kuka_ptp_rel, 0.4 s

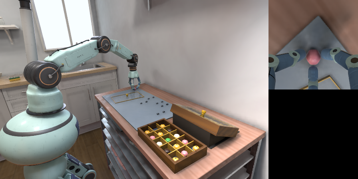R joints -25 61 50 -4 63 99, 593 288 30, -1 -1 -100, 31 -95 0, 30, tips 0 -23 147, 20 12 147, -20 11 147. Torso joints 279. Base. Camera 28 -789 425, 44 84 -32, 87 -48 -8

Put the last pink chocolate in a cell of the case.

GRIP(15.6)
SET_thumb({thumb_x 0.0, thumb_y 8.4, thumb_z 0.0})
SET_index({index_x -7.4, index_y -4.6, index_z 0.3})
SET_middle({middle_x 6.8, middle_y -3.5, middle_z 0.2})
